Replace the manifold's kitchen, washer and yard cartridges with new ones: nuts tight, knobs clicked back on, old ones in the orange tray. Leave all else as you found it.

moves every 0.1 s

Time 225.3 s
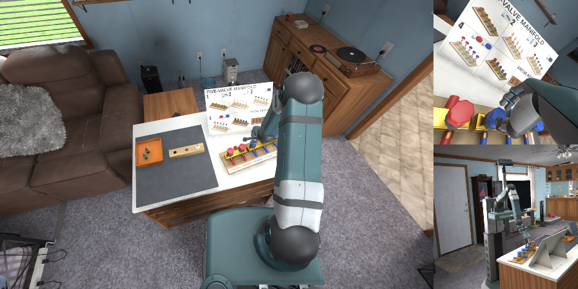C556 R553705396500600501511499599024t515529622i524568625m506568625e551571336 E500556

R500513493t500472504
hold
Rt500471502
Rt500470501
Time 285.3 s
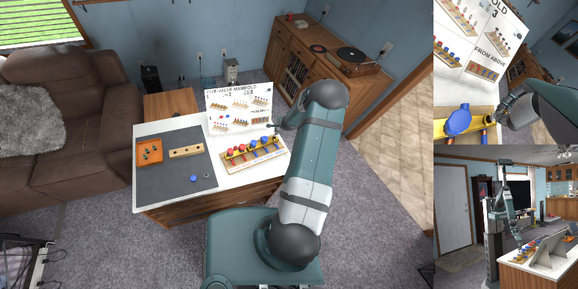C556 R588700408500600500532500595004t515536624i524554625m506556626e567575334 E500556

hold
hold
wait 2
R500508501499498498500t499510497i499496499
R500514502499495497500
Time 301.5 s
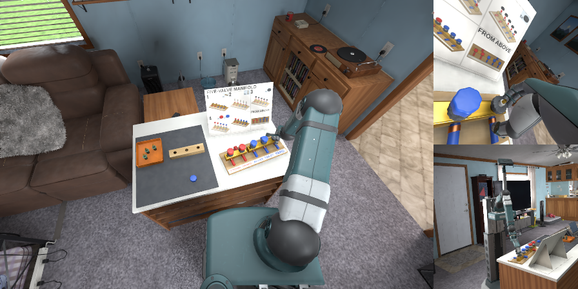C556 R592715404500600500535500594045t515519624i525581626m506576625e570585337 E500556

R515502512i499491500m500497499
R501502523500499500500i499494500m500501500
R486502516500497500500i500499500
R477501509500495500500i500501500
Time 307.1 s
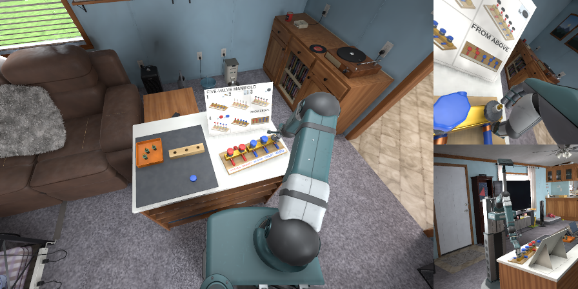C556 R593716410500600500534500594041t515518625i523574625m506574625e571588338 E500556

R476501509500495500500
R474499511500495500500
R478500505500496500500t503504500
R485502487
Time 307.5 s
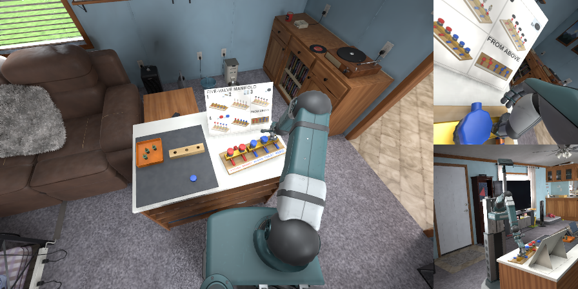C556 R583716411500600500528500596042t515518625i524575625m506575625e567588340 E500556

R499501477500501500500
R515500482500504500500t500500499
R525502488500506500500
R529503486500506500500t500499500m499491498
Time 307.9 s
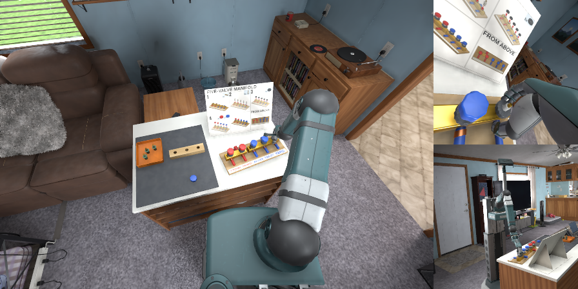C556 R589715405500600501533499594046t515519624i525581626m507579626e569586338 E500556

R524502485499505500500m499492498
R513502490i498491499m500497499
Ri499491499m500500501
Rm500502501
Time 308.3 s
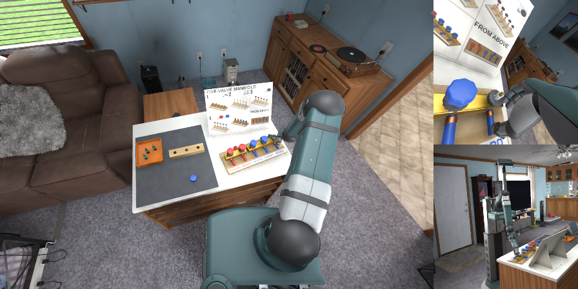C556 R594716402500600500536500593042t515518624i524576625m506574625e572585337 E500556

hold
R501501507i500496500
R503501522500499500500
R497501526500498500500
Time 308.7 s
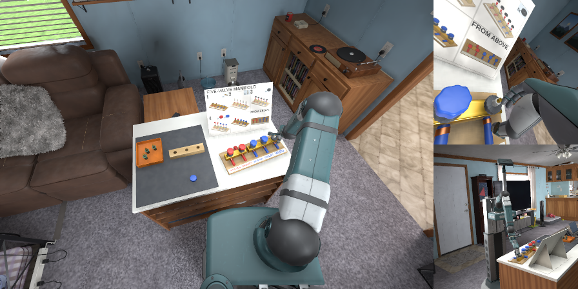C556 R594716408500600500535500594041t515518624i524572625m506576625e572587338 E500556

R484501517500496500500i500502500
R475500509501495500500i500503500
R473500511501495500500i500503500
R478501504501496500500t503504500
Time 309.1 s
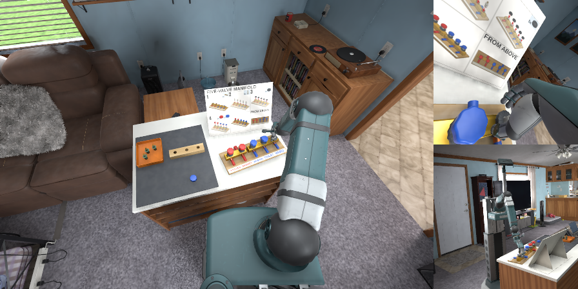C556 R585716413500600500529500596044t515516625i524575625m506576625e568589340 E500556

R485501487
R499500478500501500500
R515501483500504500500
R525502488499506500500t500499500
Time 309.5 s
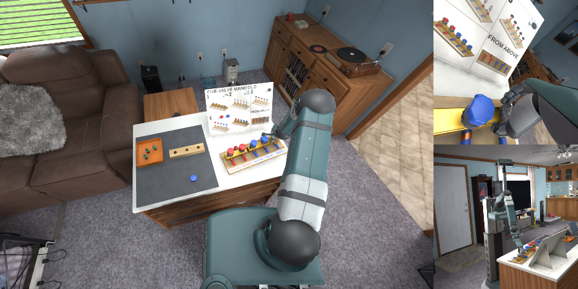C556 R587715406500600501531499595045t515519625i524576625m507582626e568586339 E500556

R531503485499507501500m498492499
R524502489m499491498
R512501501i498491500m500496499
R498501511500499500500i499492500m501500500
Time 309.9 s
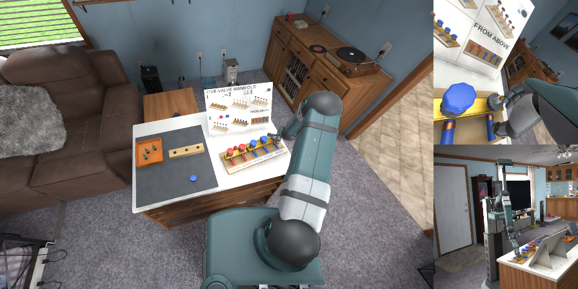C556 R593716405500600500536500593041t515518625i524575626m506573625e572586338 E500556

R485501513500496500500i500497500m500502501
R482501508499490496500i500500499
R487501503498482489500m500501500
R493501501497474482500t500501500
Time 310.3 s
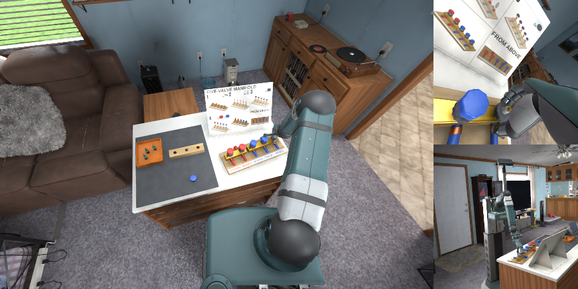C556 R588716408511599499517499599042t515518625i524575625m506575625e568587339 E500556

R495502500498469477500
R496503499500470476500t500505500i500497501m500495500
R496503498503475478500t500505500
R497502498503482483500t500505500i500496501m500495500
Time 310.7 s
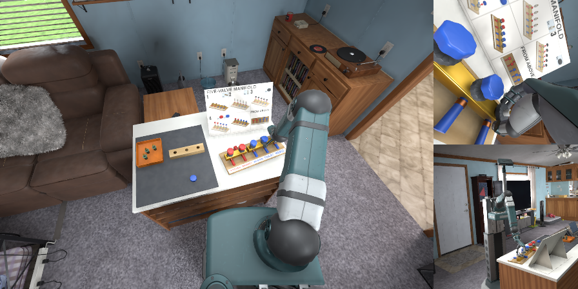C556 R587716408542590510477500597036t515522625i524573626m506573626e566588340 E500556

R498502498502491491500t500503499i500498499m500498499
R500501499500505505500t501513497i499494498m500493497
R503500501497523521500t502522494i499489497m499488496
R505499502497536532500t503527491i499486497m499484495
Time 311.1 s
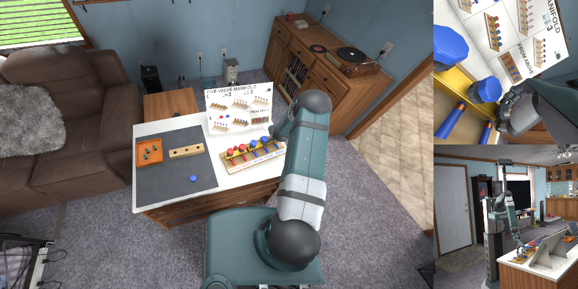C556 R587716408529596503493499600030t513526624i524570625m506572625e566587340 E500556

R506499501501542534500t504527491i498486497m499484495
R507500499507544532500t506527491i498486497m500483495
R509501497512545530500t505523493i498490498m500485496
R508502494516543529500t506519495i498492498m500487497
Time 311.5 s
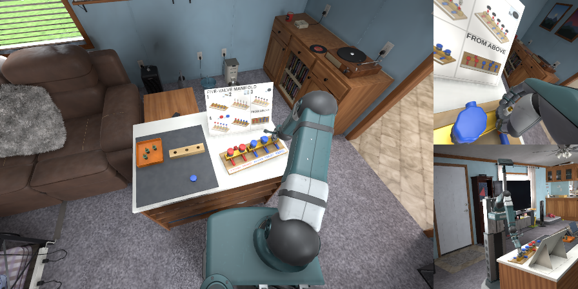C556 R587716409485598511554499584028t510527623i525567625m508573626e569587339 E500556

R507503492521540527500t509514497i498496499m499489497
R506504492519530520500t510509498i498498499m498490497
R505503493510515511500t510506499i498498499m498491497
Rt505503499m498493498
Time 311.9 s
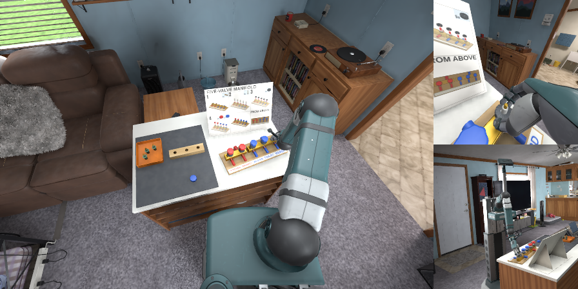C556 R588716408471588538579500561031t517526624i524571625m507573626e571590339 E500556

Rt503504499m499493498
Rt502509498i499493499m499490497
Rt501505499i500497499m500495499
Rt499500500i500501500m500500501
R501502497t500498500i500503500m500503500
Rt500496500i499504500m500504500
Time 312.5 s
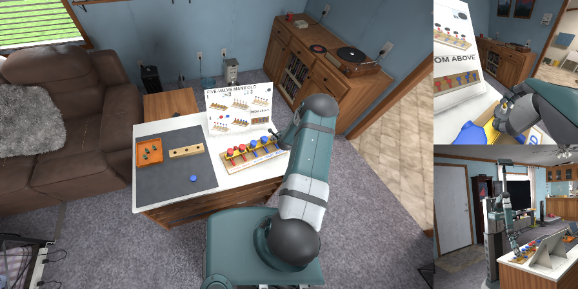C556 R588716408471588538580500561034t517525624i524573625m507574626e572590339 E500556

Rt500497500
Ri500501500
R501500500498498499500t500498500i500501500m499502500
R500497501495494496500t500499500m499503500
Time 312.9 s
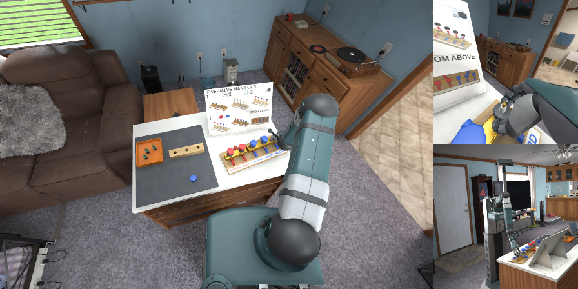C556 R588716407471588537579500561039t517522624i524576625m507576626e572589339 E500556

R500492502492490493500
R499489503491487492500t500498500i500499500m500499500
R499488503491486491500t499498500m500497500
R499488502491485491500t499498500
